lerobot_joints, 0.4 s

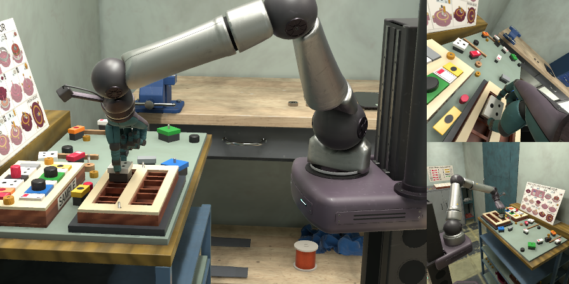R joints -47 42 -50 85 -6 76 107, 537 8 88, 1 -1 -100, -22 -98 1, 28, tips 16 17 124, 16 76 126, 6 45 62, -10 43 56, -22 42 51. Torso joints 623. Base. Camera 509 1387 547, -12 -95 -29, -99 12 0
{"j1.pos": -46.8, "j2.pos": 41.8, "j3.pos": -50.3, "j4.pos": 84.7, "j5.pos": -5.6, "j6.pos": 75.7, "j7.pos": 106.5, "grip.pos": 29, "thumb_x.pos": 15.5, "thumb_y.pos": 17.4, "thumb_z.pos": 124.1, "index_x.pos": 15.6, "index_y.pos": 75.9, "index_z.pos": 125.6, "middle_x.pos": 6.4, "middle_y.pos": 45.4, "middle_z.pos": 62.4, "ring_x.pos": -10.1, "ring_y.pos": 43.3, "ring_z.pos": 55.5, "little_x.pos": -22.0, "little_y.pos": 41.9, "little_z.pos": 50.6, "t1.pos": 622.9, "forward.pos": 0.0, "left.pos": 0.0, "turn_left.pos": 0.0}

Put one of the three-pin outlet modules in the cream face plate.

{"j1.pos": -46.7, "j2.pos": 42.3, "j3.pos": -50.0, "j4.pos": 85.1, "j5.pos": -5.3, "j6.pos": 75.0, "j7.pos": 106.8, "grip.pos": 14, "thumb_x.pos": 17.0, "thumb_y.pos": 35.0, "thumb_z.pos": 120.4, "index_x.pos": 17.2, "index_y.pos": 58.2, "index_z.pos": 122.3, "middle_x.pos": 6.4, "middle_y.pos": 45.4, "middle_z.pos": 62.3, "ring_x.pos": -10.3, "ring_y.pos": 43.6, "ring_z.pos": 55.3, "little_x.pos": -21.5, "little_y.pos": 41.9, "little_z.pos": 50.5, "t1.pos": 622.9, "forward.pos": -0.1, "left.pos": -0.1, "turn_left.pos": 0.0}
